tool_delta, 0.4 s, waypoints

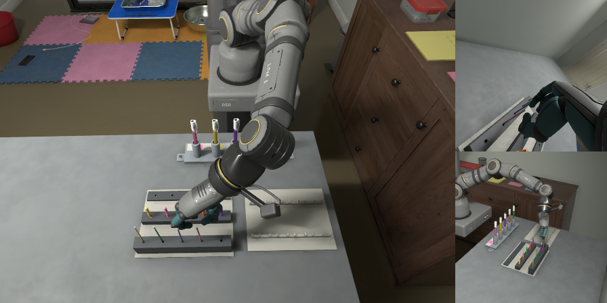R -66 485 211, -10 99 -3, -96 -11 -28, 7, tips 15 25 90, 15 53 92, 5 36 62. Base. Camera 602, -1 79 62, 100 2 0

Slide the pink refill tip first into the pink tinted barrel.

R503501518500499499499t500500500i500500500m500500500 B500500500
